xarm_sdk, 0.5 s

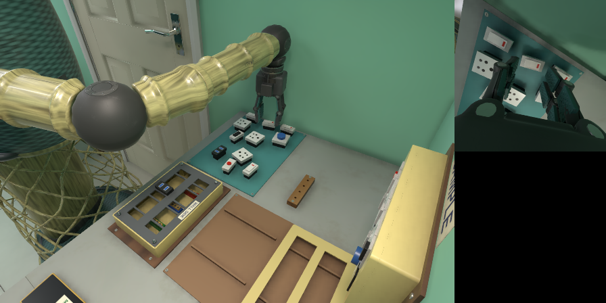R 751 252 841, 0 -1 -100, 100 -3 0, 50. Camera 924 -485 1321, -31 70 -64, 93 37 -4
arm.set_servo_cartesian([750.9, 252.5, 841.5, 180.0, 0.3, 88.4])
arm.set_gripper_position(380)

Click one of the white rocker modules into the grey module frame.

arm.set_servo_cartesian([749.5, 253.4, 818.9, 180.0, 0.4, 88.4])
